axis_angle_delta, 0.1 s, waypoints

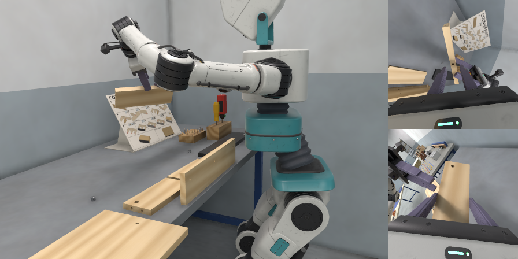R 489 -33 294, 30 79 -54, 35 -61 -71, 100. L 500 50 343, 4 -74 -67, 35 -61 71, 42. Base. Camera 90 1186 420, 20 -96 -21, -98 -20 -3

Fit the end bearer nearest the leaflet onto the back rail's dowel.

right position: 0.0 0.0 0.1; rotation: -0.15 -0.57 -0.81 0.9; gripper: 9.0
left position: 0.0 -0.5 -0.5; rotation: 0.59 0.30 0.74 0.6
base: 0.0 0.0 0.0
